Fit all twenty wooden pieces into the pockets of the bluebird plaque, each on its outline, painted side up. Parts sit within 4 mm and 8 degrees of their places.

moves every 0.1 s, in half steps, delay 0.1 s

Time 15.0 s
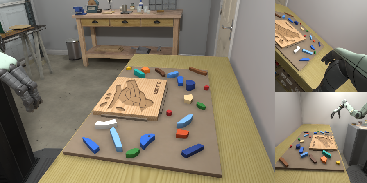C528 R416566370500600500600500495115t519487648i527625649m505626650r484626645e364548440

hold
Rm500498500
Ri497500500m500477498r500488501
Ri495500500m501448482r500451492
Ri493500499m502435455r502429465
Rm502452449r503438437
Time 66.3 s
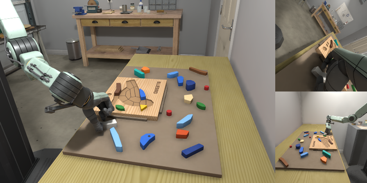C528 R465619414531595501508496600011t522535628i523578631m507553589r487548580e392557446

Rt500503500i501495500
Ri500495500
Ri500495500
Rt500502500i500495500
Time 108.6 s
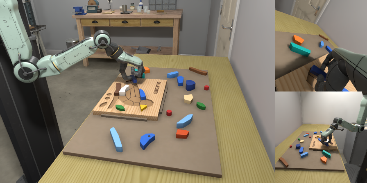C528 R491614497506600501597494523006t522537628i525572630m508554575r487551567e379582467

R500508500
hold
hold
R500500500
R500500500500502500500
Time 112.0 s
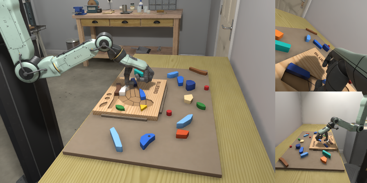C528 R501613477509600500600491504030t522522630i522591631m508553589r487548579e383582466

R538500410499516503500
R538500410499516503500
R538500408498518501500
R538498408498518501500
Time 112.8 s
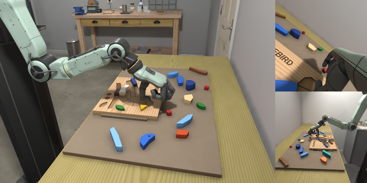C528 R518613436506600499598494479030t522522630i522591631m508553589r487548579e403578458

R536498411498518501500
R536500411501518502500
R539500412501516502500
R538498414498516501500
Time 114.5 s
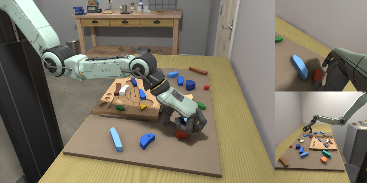C528 R534616397504600498590496456030t522522630i522591631m508553589r487548579e425566443

R501522502
R500524500500498500500
R500518500
R500510500
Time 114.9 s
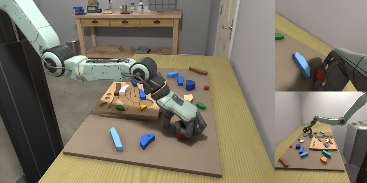C528 R535621397503600498590496457030t522522630i522591631m508553589r487548579e425566443

hold
hold
hold
Rt501503499i501496499
Rt501505499i501495499
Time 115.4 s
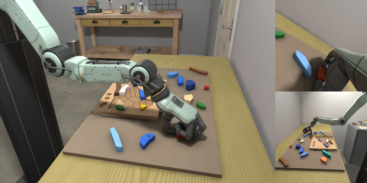C528 R535622397504600498590496457030t522522630i522590631m508553589r487548579e425566443

hold
Ri500495500
Rt500504500i500495500
hold
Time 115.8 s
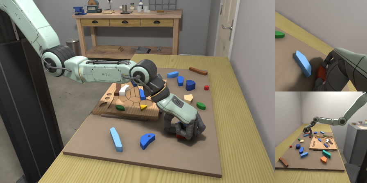C528 R535622397504600498590496457021t522527629i523583630m508553589r487548579e425566443

Rt500503500
Rt500500499
Rt500502499i500496499m500500497r500500498
Rt500504498i501494498m500500496r500500496
Ri501495498
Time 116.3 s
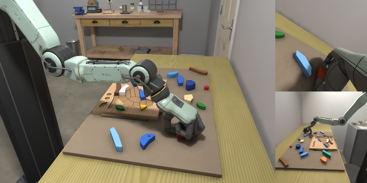C528 R535622397504600498590496457020t522528628i523582630m508553588r487548578e425566443

Rt500506499i501493498m500500496r500500496
Rm500500496r500500497
Rr500500497
Rt501505498m500500496r500501497
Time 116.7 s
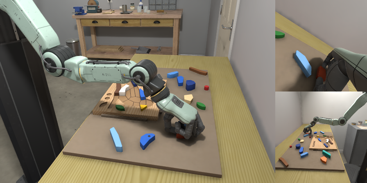C528 R535622397504600498590496457019t522529629i523581630m508553582r487548574e425566443

R500496500
R500488500m500500496r500501497
R498474501
R496462501500498500500m500501497r500501497
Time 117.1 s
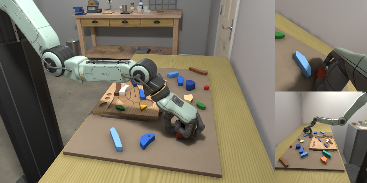C528 R535620397504600498590496457018t523530629i523582631m508553578r487550570e425566443

R494458506500492500500
R490464514501486502500
R483476520501480502500r500501499
R479490526500474500500
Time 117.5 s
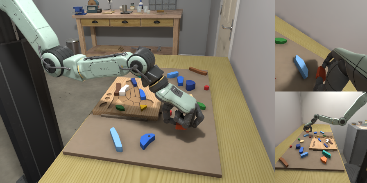C528 R533612400504600498593496465019t523530629i523582631m508554576r487550568e423567443

R474498531502468499500
R473500534503464501500
R471502535501464502500
R472500536500464500500
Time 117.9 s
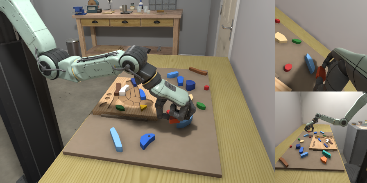C528 R527611407504600499599496489019t523530629i523582631m508554576r487551567e418570444

R470500537502462499500
R469500535503462501500
R471500535503462501500
R472502536501462502500
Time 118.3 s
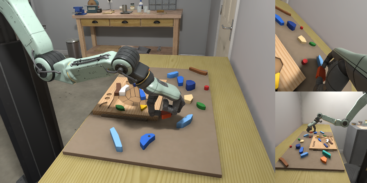C528 R520611415504600500598496518019t523530629i523582631m508554576r487551567e414572444

R472502536501464502500
R470500537503464501500
R469500535503462501500
R471500535501462502500
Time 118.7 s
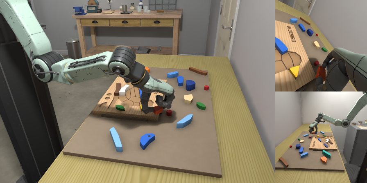C528 R514611423504600501589496545019t523530629i523582631m508554576r487551567e413572444

R472500536501464502500
R472500536503464501500
R472500536503462501500
R472500536501462502500
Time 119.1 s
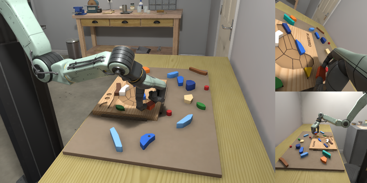C528 R507611431503600502573496568019t523530629i523582631m508554576r487551567e413573445

R472500536500464500500
R472500536500464500500
R471502535501464502500
R474500531501466502500
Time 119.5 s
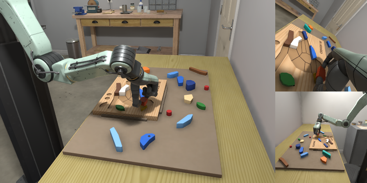C528 R501611439503600502551497586019t523530629i523582631m508554576r487551567e413573446

R478500528501472502500
R482502523501476502500
R487504517501482502500
R491504511501488502500
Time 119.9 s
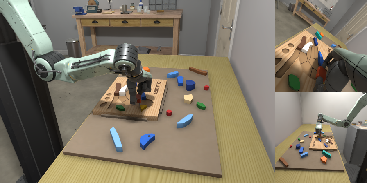C528 R496611445502600503532497595019t523530629i523582631m508554576r487551567e414573448

R494504506
R497506503502498499500
hold
hold
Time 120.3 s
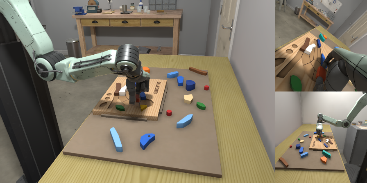C528 R495613446501600504527496596019t523530629i523582631m508554576r487551567e414573448

hold
R500502500500498500500
R500504500
R500506500
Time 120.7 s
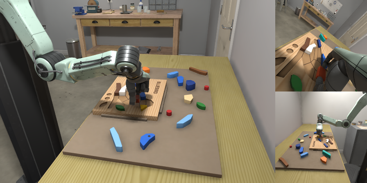C528 R495613446501600504527496596019t523530629i523582631m508554576r487551567e414573448

R500508500
R500510500
R500508500
R498508501
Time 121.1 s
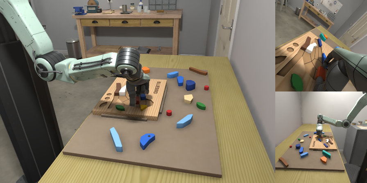C528 R495615446501600504527496596019t523530629i523582631m508554576r487551567e414573448

R498510501
R500510500
R500508500
R499506498
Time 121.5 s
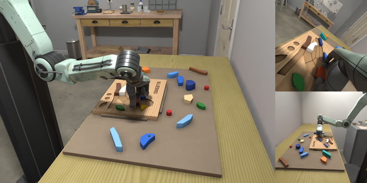C528 R495617446501600504527496596019t523530629i523582631m508554576r487551567e413573448

R499504496
hold
hold
hold
R500502500t500502500i501496499
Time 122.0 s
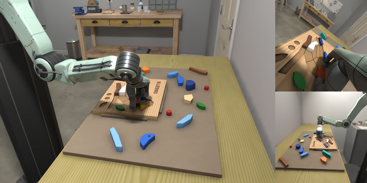C528 R495618446501600504527496596019t523530629i523582631m508554576r487551567e413573448

Rt499500500i500499500
Rt500499500i500501500
hold
Rt500499500i500501500
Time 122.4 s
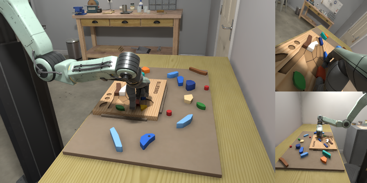C528 R495618446501600504527496596020t523529629i523583631m508554576r487551567e413573448

Rt500498500
Rt500495499i499504499
R500496500t500495499i499505499
R500492500t500497500m500499503r500499502
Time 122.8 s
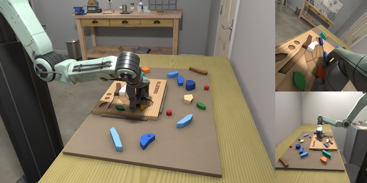C528 R495618446501600504527496596025t523525628i522586631m508554576r487551567e413573448

R502482499t500500501i500501500m500499507r500499506
R502472499m500498509r500497508
R512476498499504498500t499501500m500499508r500498508
R525486498499512496500m500500506r500499506
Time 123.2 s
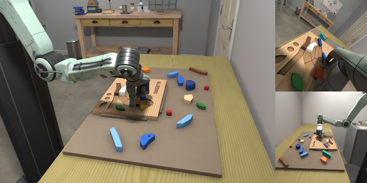C528 R495613446502600504527496596027t523524629i522588630m508552584r487549574e414573448

R542494499499518496500m500501504r500500504
R558498496498524492500
R568500495495530491500
R572502496495532491500m500500501r500500501
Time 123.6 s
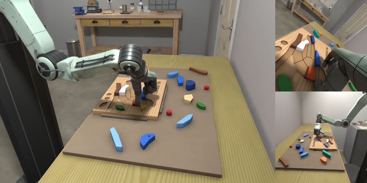C528 R506612445506600501542496591027t522524629i522588630m508553589r487548579e417571448

R575500497494532489500
R577498496493534490500
R577500496493534490500
R575500497493532490500
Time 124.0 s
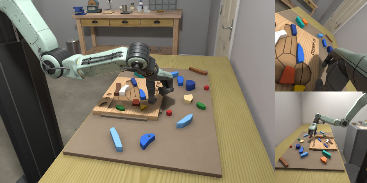C528 R523612444511599494563497578026t522524629i522588630m508552589r487548580e422569449

R577500496493534490500
R577500496491534490500
R577500496491532492500
R577500498491532492500
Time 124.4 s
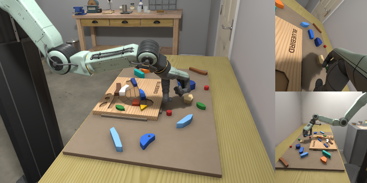C528 R540612443514598486580497560026t522524629i522588630m508552590r487548580e429565451

R573500498489532493500
R566500497489530493500
R558500498492524494500
R546502500494518496500
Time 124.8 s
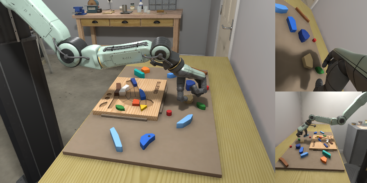C528 R556612442513596476592497540026t522524629i522588630m508552590r487548580e439559454

R531508498494514496500
R521514500495510497500
R511516501
R506512500499502498500
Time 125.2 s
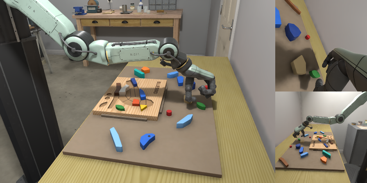C528 R562614442512595472595497531026t522524629i522588630m508552590r487548580e443555456

R502510499
R499504498
hold
hold
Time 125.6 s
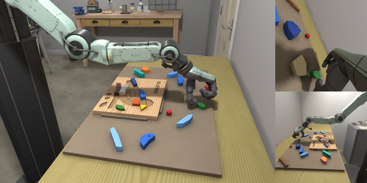C528 R563616441513595472595496530026t522524629i522588630m508552590r487548580e443555456

R500508500t500501500i500499500
R500516500500498500500t500505500i500496500
R500520500t500504499i500497499m500500499r500500499
R500520500t500501500i500499500m499500500r500500501
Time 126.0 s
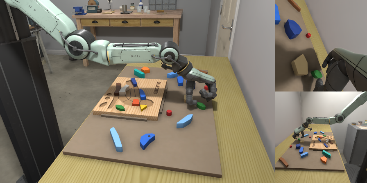C528 R563618442513595472595496531023t522527629i522586630m508552590r487548580e443555456

R500516500t501500500i500499500r500500501
R500510500t501504499i501495499m500500499r500500499
Rt501500500i500499500m501500500r500500499
Rt500501500i500499500
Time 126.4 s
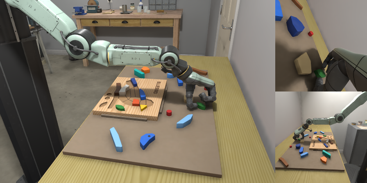C528 R563622442513595472595496531019t523529628i523582630m508552589r487548580e444554456

Ri500502501m500500501r500500501
hold
Rt499501500i500499500
Rt499504500i500495500
Rt500505500
Ri500495500
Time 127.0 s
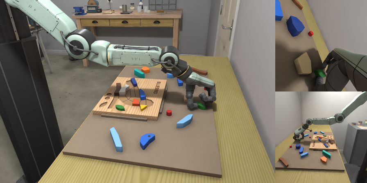C528 R563622442513595472595496531015t522532629i523580630m508552590r487548580e444554456

Ri500495500
Ri501495500
Rt500502500i501495500
Rt500503500i501495500
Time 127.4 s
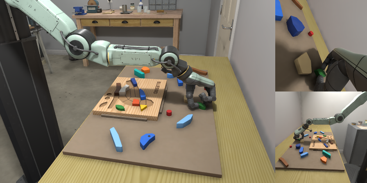C528 R563622442513595472595496531010t522535629i524575631m508552590r487548580e444554456

Rt500500499i500499500
Rt500502499i500498499m500500498r500500498
Rt500504498i500496497m500500496r500500496
hold
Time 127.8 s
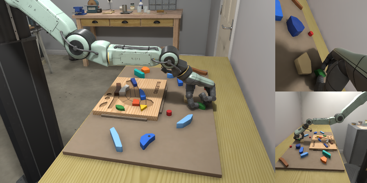C528 R563622442513595472595496531008t522536628i524574631m508553588r487549578e444554456

Rt500506498i501494497m500500496r500500496
Rm500500496r500500497
Rm500500496r500500497
Rm500500496r500500497
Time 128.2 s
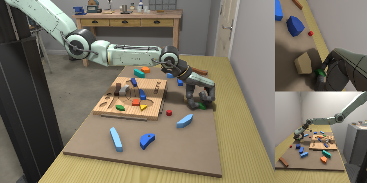C528 R563622442513595472595496531008t522536628i524574630m508553583r487549574e444554456

hold
Rm500500496r500501497
R500492500
R498480501m500500497r500501497
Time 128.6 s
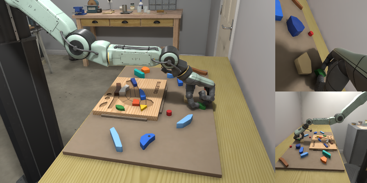C528 R563621442513595472595496531007t522537628i524574630m508553578r487549570e444554456

R494466500m500501498
R487458500498502501500r500501498
R473462500498510501500
R454468502500516500500
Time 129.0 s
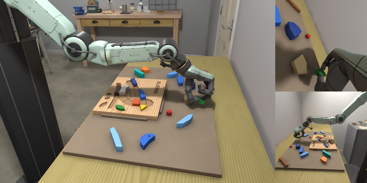C528 R559613441512595471596496528008t522537628i524574630m508554576r487550568e439558457

R434484504500520500500r500501499
R420496505501524502500
R407502505501530502500
R401500505501532502500
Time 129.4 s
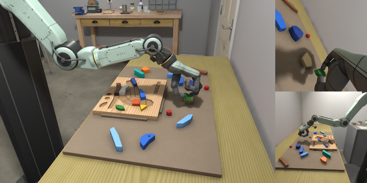C528 R542610442507595470599496510008t522537628i524574630m508554576r487551567e424569461

R397502506499532503500
R397502506499534503500
R398502503501534502500
R398502503501532502500
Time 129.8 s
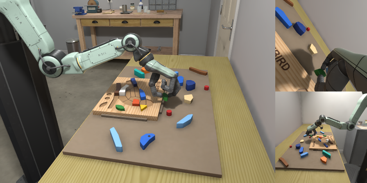C528 R519610443500595470599496485008t522537628i524574630m508554576r487551567e406578464

R399502505499532503500
R399502505499532503500
R398502503499534503500
R396502504499534503500
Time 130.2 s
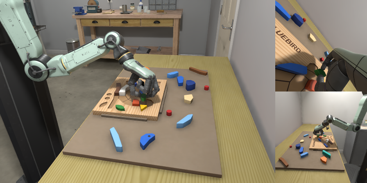C528 R496610444492595471592496462008t522537628i524574630m508554576r487551567e389581466

R399502505501532502500
R399502505501532504500
R404502504499530504500
R413502503499528503500
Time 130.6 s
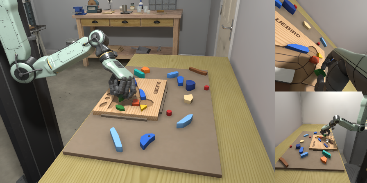C528 R474610445486595474581496441008t522537628i524574630m508554576r487551567e374583466

R427504502501524502500
R444508501501518502500
R463512502499514503500
R475516502499508503500
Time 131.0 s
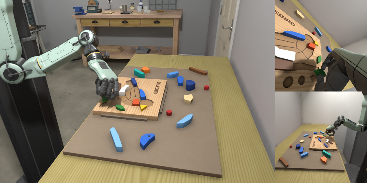C528 R460612445482595476571496430008t522537628i524574630m508554576r487551567e365582464

R487516500501504502500
R494516500
hold
hold
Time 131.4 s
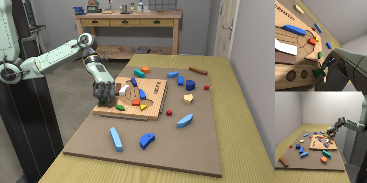C528 R459615446481595476570497429008t522537628i524574630m508554576r487551567e363582464

R500500500
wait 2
R500502500500502500500
R499506498500504500500
R501506497
R502506499
